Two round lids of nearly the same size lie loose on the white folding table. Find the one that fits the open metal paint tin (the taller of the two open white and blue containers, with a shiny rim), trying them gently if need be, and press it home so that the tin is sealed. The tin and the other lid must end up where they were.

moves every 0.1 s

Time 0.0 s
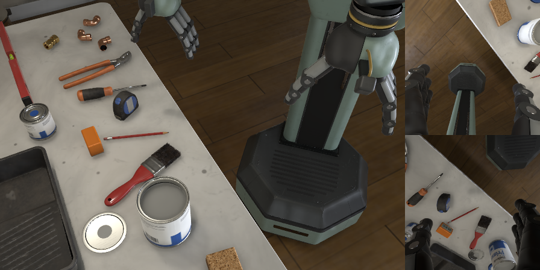C550 R475632437500600501595500469126t500425645i523574647m500574647r477574647e468553509 L552604354500600499405500531126t500576645i523426647m500426647r477426647e617536394

R501499501 L502499501
R500499499499500500500
R497500494496501501500
R491500485492502503500
R483500474487503504500 L501500501
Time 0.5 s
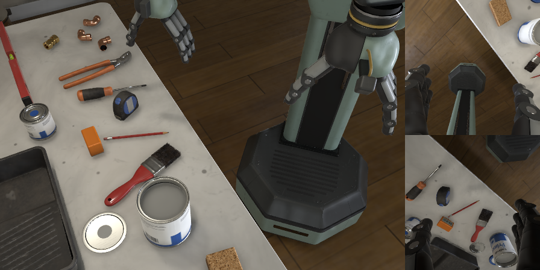C550 R471632432498600492594499467126t500425645i523574647m500574647r477574647e467555510 L552604354500600499405500531126t500576645i523426647m500426647r477426647e616536394

R477499464482504505500
R471496455478507507500
R467492448475509508500e488537501
R465487445473511508500e487544498
R463482443471513508500e488546493 L502499501
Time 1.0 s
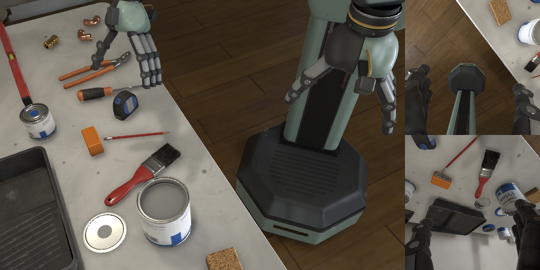C550 R455629407484589456589494456126t500425645i523574647m500574647r477574647e462572511 L551604354500600499405500531126t500576645i523426647m500426647r477426647e616536394

R463477444472514507500e489544487
R467474449474515507500e491539482
R470474454476516506500e493535478
R475474460478515505500e495529478
R481476468482513504500e497521479
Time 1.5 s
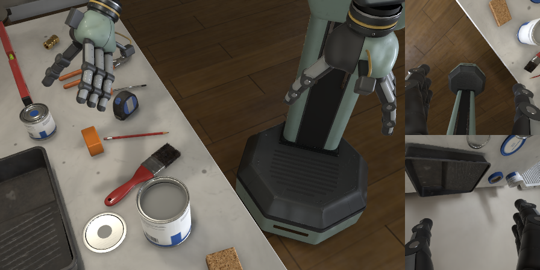C550 R435615378458556429574477437126t500425645i523574647m500574647r477574647e457593501 L551604354500600499405500531126t500576645i523426647m500426647r477426647e616536394

R486479476486511503500e498517480
R491484484490509502500e498511485
R495490490493506501500e499508490
R499494496
hold
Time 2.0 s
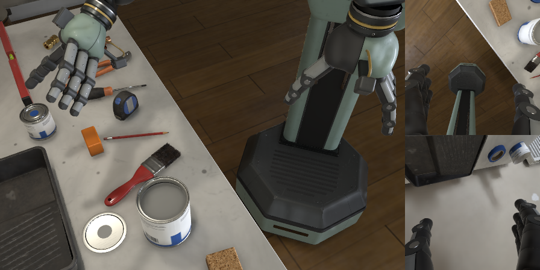C550 R431610371449546428568469433126t500425645i523574647m500574647r477574647e457599494 L551604354500600499405500531126t500576645i523426647m500426647r477426647e616536394

hold
R502499501
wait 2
R502498501
R503497501
hold
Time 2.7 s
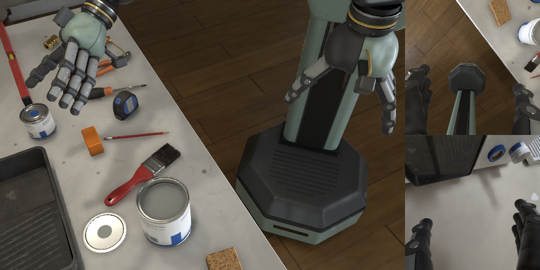C550 R431609371449546427568470433126t500425645i523574647m500574647r477574647e457599494 L551604354500600499405500531126t500576645i523426647m500426647r477426647e616536394

R502498501
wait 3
Re500509497
Re501515494
Re502522490
Re503525488
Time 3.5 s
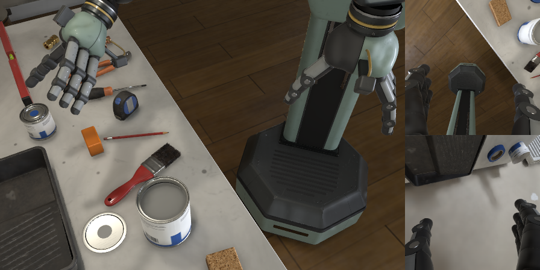C550 R431609371449546427568470433126t500425645i523574647m500574647r477574647e457604492 L551604354500600499405500531126t500576645i523426647m500426647r477426647e616536394

Re504527487
Re505528485
R501499502e507531482
Re509530479
R501499501500501500500e511529476
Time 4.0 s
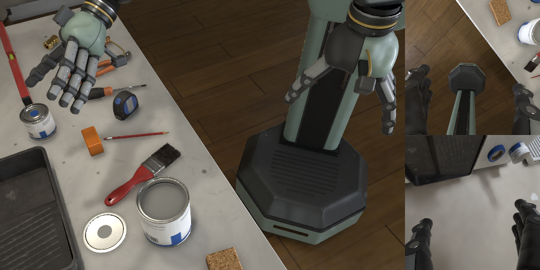C550 R431609371449546427568469433126t500425645i523574647m500574647r477574647e461619484 L551604354500600499405500531126t500576645i523426647m500426647r477426647e616536394

Rt500502500i500498500m500498500r500498500e511525477
R503500499t500505500i500495500m500495500r500495500
R503502497t500508500i500492500m500492500r500492500e500501499
R503502496t500510500i500490500m500490500r500490500e497495504
R504503496t500510500i500490500m500490500r500490500e499497501
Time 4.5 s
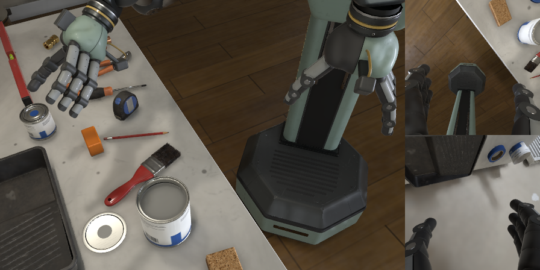C550 R432610370449546427568469433115t500433645i523565647m500565647r477565647e463624479 L551604354500600499405500531126t500576645i523426647m500426647r477426647e616536394

R505504495t500508500i500489500m500489500r500489500e501501499
R505505493t500507499i500490499m500490499r500490499e502504497
R505506492t500506499i500496499m500496499r500496499
R505506492t500506500i500496500m500496500r500496500
R506506492t500499500
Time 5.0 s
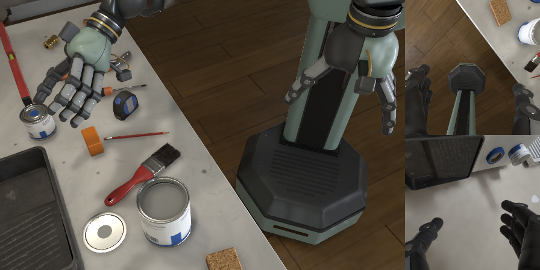C550 R433614366449546427568469433093t500443645i523553646m500553646r477553646e464626477 L551604354500600499405500531126t500576645i523426647m500426647r477426647e616536394

R507507491t500507501i500492500m500492500r500492500
R506507491t500500499i500499500m500499500r500499500
R506508490t500504499
R507509490
R507509490t500502500
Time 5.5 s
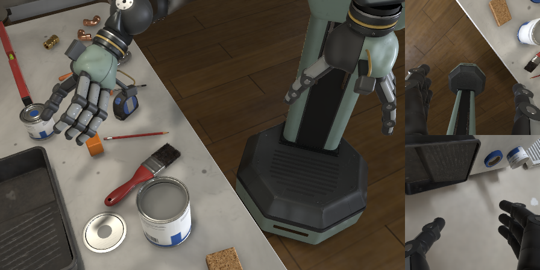C550 R436619360449546427568469433087t500446645i523550647m500550647r477550647e465629475 L551604354500600499405500531126t500576645i523426647m500426647r477426647e616536394

R506509491
R506509491
R507509491
R506510491
R506510492
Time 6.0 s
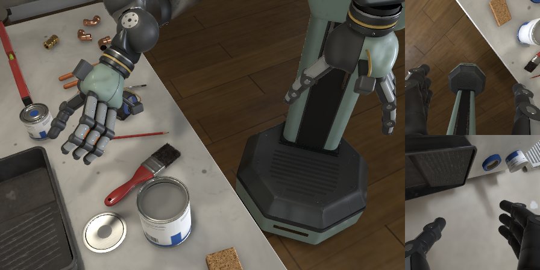C550 R439625354449546427568469433086t500447645i523551647m500551647r477551647e467632473 L551604354500600499405500531126t500576645i523426647m500426647r477426647e616536394

R505510492501500500500
R505511492504500500500
R505510492508500501500
R505511492514501501500
R505510492516501500500
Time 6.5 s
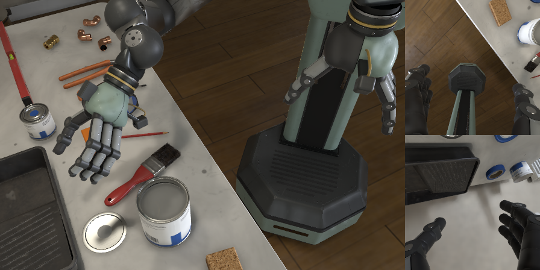C550 R441632350448554434567479429086t500447645i523551647m500551647r477551647e470633463 L551604354500600499405500531126t500576645i523426647m500426647r477426647e616536394

R505507494514501500500
R504504496511501500500
R503500496509501501500e521505465
R503502497509501501500e543524457
R504510497514501500500e553525452
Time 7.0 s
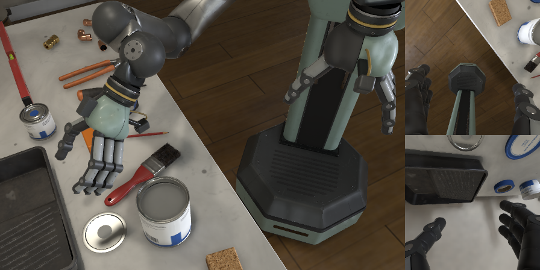C550 R442635347447566447567494426086t500447645i523551647m500551647r477551647e483636441 L551604354500600499405500531126t500576645i523426647m500426647r477426647e616536394

R504516497518502499500e540507461
R505514497519502500500e521494473
R504512498519502501500e508488483
R503512498519502501500e500486488
R504513497519501501500e497481489
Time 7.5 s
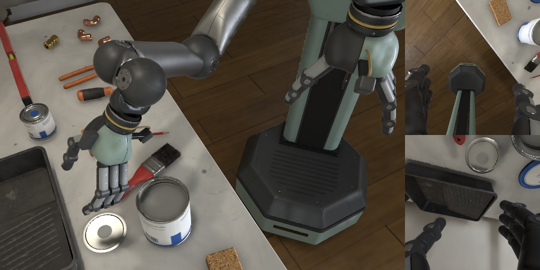C550 R443644345446579471565518426086t500447645i523551647m500551647r477551647e496634426 L551604354500600499405500531126t500576645i523426647m500426647r477426647e616536394

R503512497518501500500e496477487
R502510498516501498500
R501509500510500491500
R500508500504500485500
R500508501501500482500
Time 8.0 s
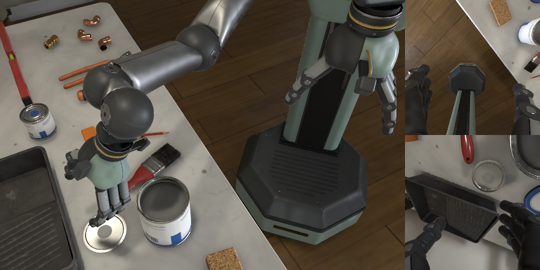C550 R443651344457590495568529433086t500447645i523551647m500551647r477551647e495623420 L551604354500600499405500531126t500576645i523426647m500426647r477426647e616536394

R500507501501500481500
R501505500501500481500
R501504501501500482500
R501503501501500481500
R501502501501499482500
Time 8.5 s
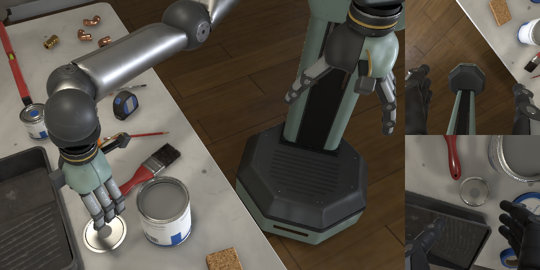C550 R443655343488599498574508433086t500447645i523551647m500551647r477551647e490605418 L551604354500600499405500531126t500576645i523426647m500426647r477426647e616536394

R500500503500500489500
R502500503500500497500
hold
R503499502500500500500
hold
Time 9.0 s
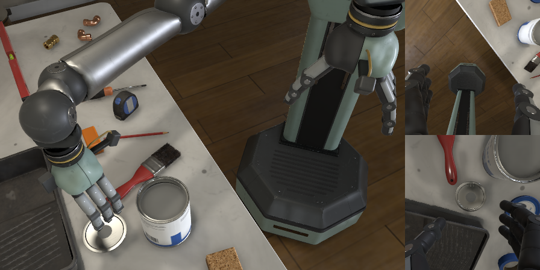C550 R443656343502600499574498433086t500447645i523551647m500551647r477551647e488598418 L551604354500600499405500531126t500576645i523426647m500426647r477426647e616536394

hold
hold
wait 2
R503499504
hold
R503498503
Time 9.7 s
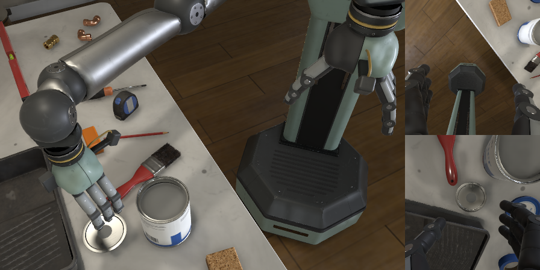C550 R443656344502600499574498433086t500447645i523551647m500551647r477551647e488598418 L551604354500600499405500531126t500576645i523426647m500426647r477426647e616536394

hold
hold
R503500502e502506499 L502501501
R503506502e502511499 L502507501e497509500
R503514503e501516500 L502515501e497517500
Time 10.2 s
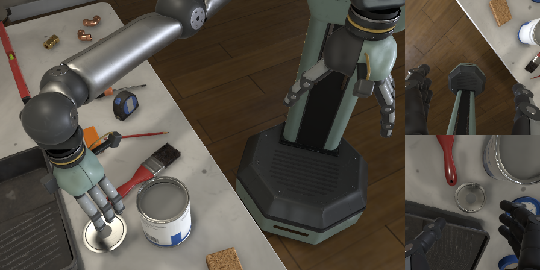C550 R443659344502600499574498433086t500447645i523551647m500551647r477551647e488601418 L551607354500600499405500531126t500576645i523426647m500426647r477426647e617537394

R502520503e500520500 L502521501e498523499
R502525502e501523500 L502526501e499525497
R502523502e501522500 L502524502e499524497
R503518502e501519500 L502519502e497522500
R503518503e500520500 L502519501e497523500
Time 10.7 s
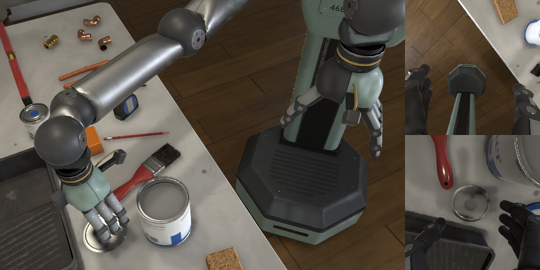C550 R443671344502600499574498433086t500447645i523551647m500551647r477551647e488613418 L552619354500600499405500531126t500576645i523426647m500426647r477426647e617549393

R502517503e500519500 L502518501e496522501
R502516502e500518499 L501517501e496521502
R502513502e501517499 L501515501e495520503
R503507502e500511499 L502508501e495514504
hold
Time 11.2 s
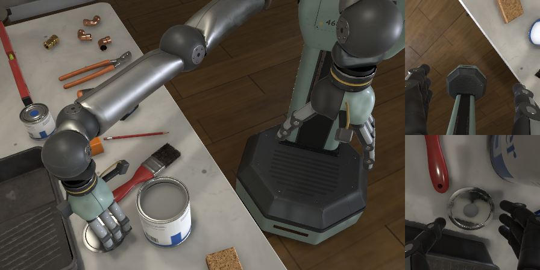C550 R443679344502600499574498433086t500447645i523551647m500551647r477551647e488622418 L551627354500600500405500531126t500576645i523426647m500426647r477426647e617558394

hold
hold
R502499502
hold
R502504502
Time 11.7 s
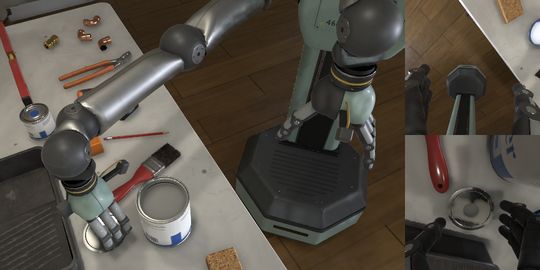C550 R443679344502600499574498433086t500447645i523551647m500551647r477551647e488622418 L552627354500600499405500531126t500576645i523426647m500426647r477426647e617558394

R502512502
R502516502
R502515502
R503512502
R503509502
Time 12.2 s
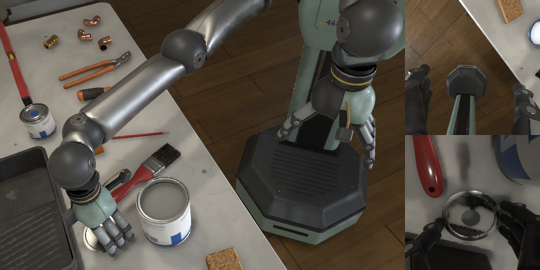C550 R443687344502600499574498433086t500447645i523551647m500551647r477551647e488625419 L552627354500600499405500531126t500576645i523426647m500426647r477426647e617558394

R502505502
hold
Rt500503500i500498500m500497500r500498500
R503504502t500506500i500494500m500494500r500494500
Rt500510500i500491500m500491500r500491500
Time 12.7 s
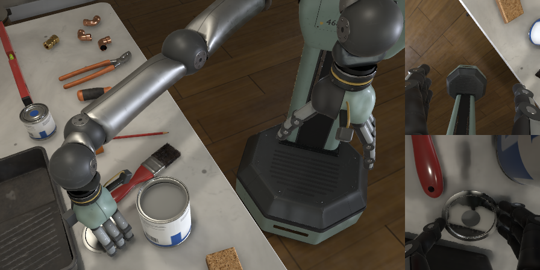C550 R443687344501600499574499433085t500448645i523548647m500550646r477548647e489625418 L552627354500600499405500531126t500576645i523426647m500426647r477426647e616558394

R503504503t500504500i500499500m500499500r500499500
Rt500506500i500499500m500496500r500498500
Rt500509500i500498500m500495500r500497500
Rt500510500i500496500r500496500
Rt500511500i500495500m500493500r500495500
Rt500512500m500493501r500495500
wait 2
R503504502 L501499501
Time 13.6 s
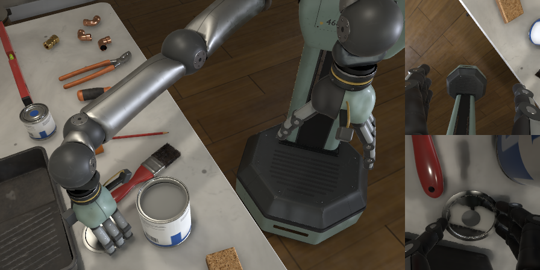C550 R443687344501600498574498433080t500451644i523545646m500548646r477545646e488626419 L552627354500600499405500531126t500576645i523426647m500426647r477426647e616558394

R503501502e501499500 L501496501e498498500
R503495502e501494500 L501490501e498493499
R503487502e501486500 L501484501e498487499
R503478502e500480500 L502480501e497482500
R503472503e500476500 L503475501e496479502
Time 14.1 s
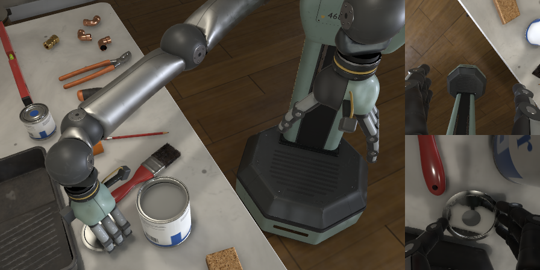C550 R443682343502600499574498433080t500451645i523545647m500548647r477546647e489620419 L551620354500600499405500531126t500576645i523426647m500426647r477426647e616552394

R503469503e500475500 L502471502e494479504
R502473503e500476500 L501475502e495480502
R502477502e500477500 L501478501e496481501
R502480502e500478500 L502480500e497482500
R503479502e500479500 L502480501e497483500
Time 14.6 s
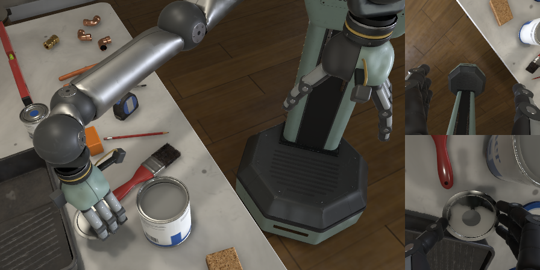C550 R443669344502600499574498433080t500451645i523545647m500548647r477546647e488607419 L551608354500600499405500531126t500576645i523426647m500426647r477426647e616539395

R503478503e500480500 L502479501e496483500
R503476503e500479500 L502478501e496481500
R503478503e500478500 L502480502e497481500
R502478502e500478499 L502480501e497482500
R502479502e500479499 L502480501e496483500
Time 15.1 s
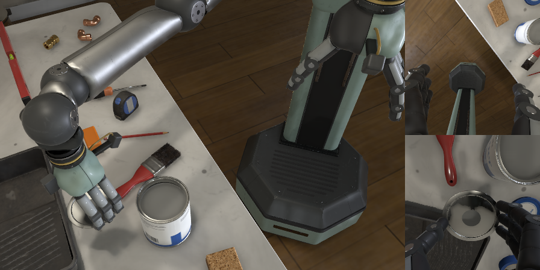C550 R443657344502600499574498433080t500451645i523545647m500548647r477546647e488596419 L552595354500600499405500531126t500576645i523426647m500426647r477426647e616528395

R503479502e500480500 L502480501e496483500
R503479503e500480500 L502480501e496483500
R503479503e500480500 L502480501e497483500
R503478503e500479500 L502480502e497482500
R503479502e501479499 L502481502e497483499
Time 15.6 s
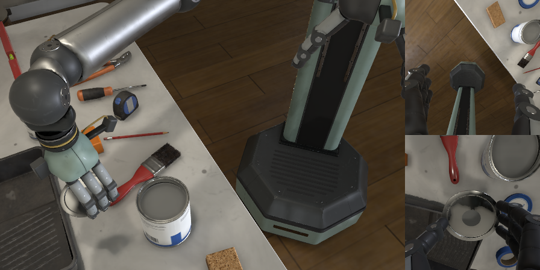C550 R443646344502600499574498433080t500451645i523545647m500548647r477546647e488585419 L551584354500600499405500531126t500576645i523426647m500426647r477426647e616517395

R502482502e501480499 L502483501e498484497
R503488503e501485500 L502488501e498488496
R503494503e500492500 Le498495498
Re500496500
hold
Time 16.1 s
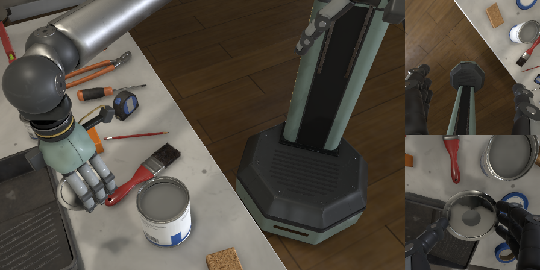C550 R443641344502600499574498433080t500451645i523545647m500548647r477546647e488579419 L551580354500600499405500531126t500576645i523426647m500426647r477426647e617511394

hold
hold
hold
R503497502e503507500
Re506516499 L502499501
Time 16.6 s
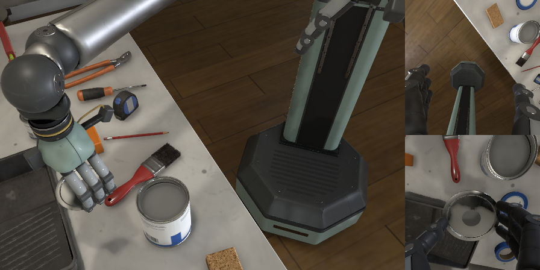C550 R443641344502600499574498433080t500451645i523545647m500548647r477546647e489580419 L551579354500600499405500531126t500576645i523426647m500426647r477426647e617511394

Re508520499
Re508517499
R503499503e507513499
Re506509499
hold
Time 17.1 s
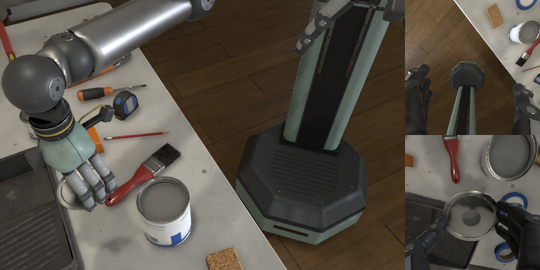C550 R443641344502600499574498433080t500451645i523545647m500548647r477546647e493591418 L551579354500600499405500531126t500576645i523426647m500426647r477426647e617511394

R508500502e507510499
R521504503
R536509503
R544511503
R549513504500500500500
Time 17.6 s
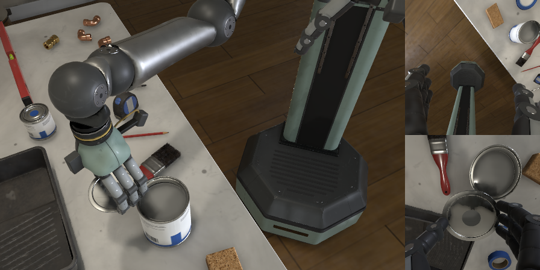C550 R459645345501600498575498433080t500451645i523545647m500548647r477546647e503607420 L552579354500600499405500531126t500576645i523426647m500426647r477426647e617511394

R549514504
R545513504
R533509503
R522505502
R511502501
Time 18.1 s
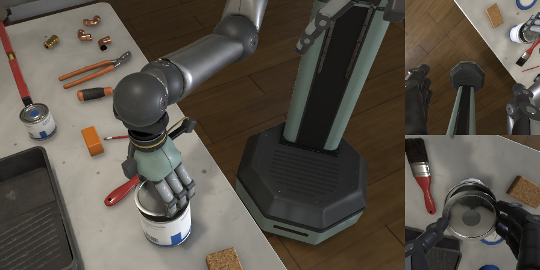C550 R477651346501600498575498433080t500451645i523545647m500548647r477546647e516620423 L551579354500600499405500531126t500576645i523426647m500426647r477426647e616511394

hold
hold
hold
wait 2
R500499500
R500499499
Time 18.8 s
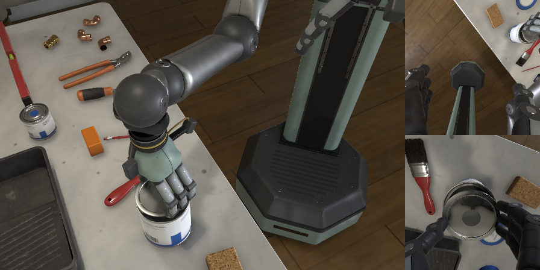C550 R477651346501600499575498433080t500451645i523545647m500548647r477546647e516620423 L551579354500600499405500531126t500576645i523426647m500426647r477426647e616511394

hold
hold
R502504504
R503509507
R503511506
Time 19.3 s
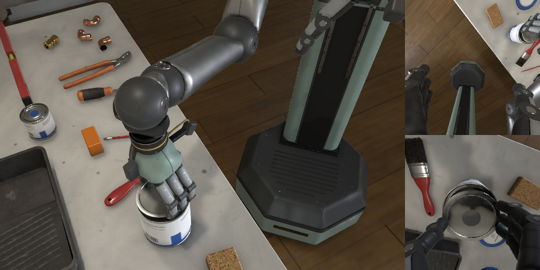C550 R477654347501600499575498433080t500451645i523545647m500548647r477546647e517622424 L551579354500600499405500531126t500576645i523426647m500426647r477426647e616511394

R502510503
R502508502
R501506501
R501506501
R501509501
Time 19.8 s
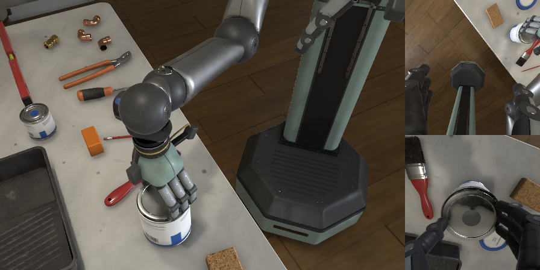C550 R477657347501600499575498433080t500451645i523545647m500548647r477546647e517623425 L552579354500600499405500531126t500576645i523426647m500426647r477426647e616511394

R501513501
R501515501
R501516501
R501515501
R501510501
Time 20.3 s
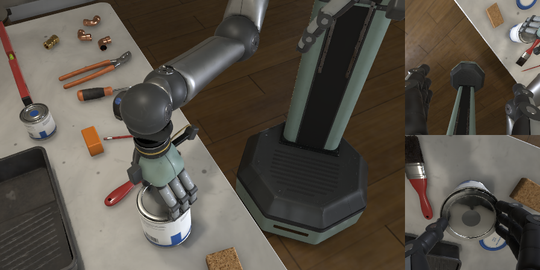C550 R477657347501600498575498433080t500451644i523545646m500548646r477546646e517623425 L552579355500600499405500531126t500576645i523426647m500426647r477426647e616511394

R501505501
R501501501
R501497501
R501494501
R501492501
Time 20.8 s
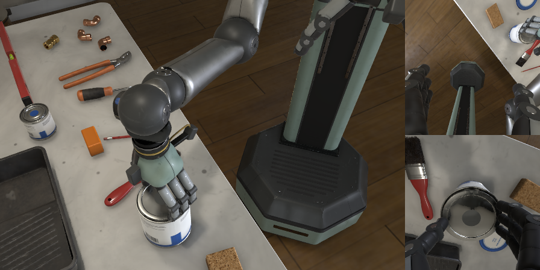C550 R477657347501600499575498433080t500451644i523545647m500549647r477546646e517623425 L551579354500600499405500531126t500576645i523426647m500426647r477426647e616511394

R501492501
Rt500512500i500494500m500492500r500493500
Rt500510499i500492499m500492499r500492499
Rt500498500i500499500m500499499r500499500
Ri500501500m500499500r500501500
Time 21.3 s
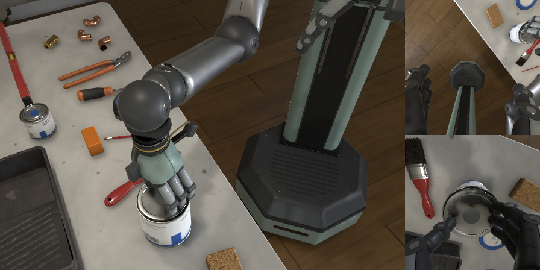C550 R477655347501600499575498433055t500465644i523537646m500538646r477537646e517623425 L552579354500600499405500531126t500576645i523426647m500426647r477426647e616511394

Rm500501501r500502501
R502492502497500502500m500501500
R502482503491500504500t500495500i500504500m500505500r500504500
R504472506488500506500t500492500i500508500m500508500r500507500
R506464511487500506500t500489500i500510500m500510500r500510500
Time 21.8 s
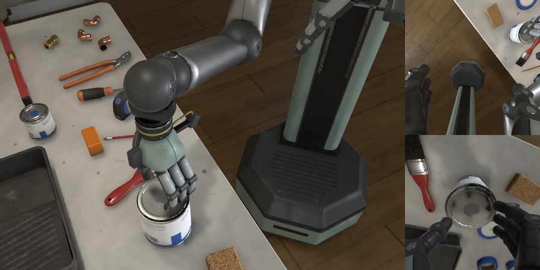C550 R477648348496599487575495434068t500457645i523542646m500543647r477542647e520627428 L551579354500600499405500531126t500576645i523426647m500426647r477426647e616511394

R508463516487500506500t500488500i500511500m500511500r500511500
R510466520487500506500t500489500i500510500m500510500r500510500
R511472521487500506500
R510479520488500506500
R508487514491500505500
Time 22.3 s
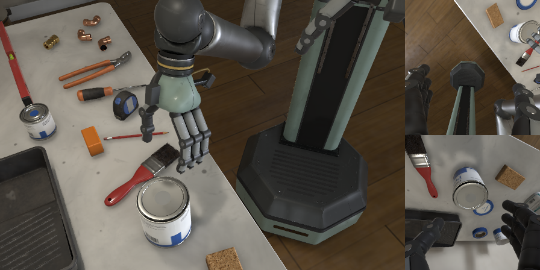C550 R481632357486593465576487436093t500444645i523555647m500555647r477555647e530636436 L552579354500600499405500531126t500576645i523426647m500426647r477426647e616511394

R504495506
R502499501499500501500
hold
hold
hold
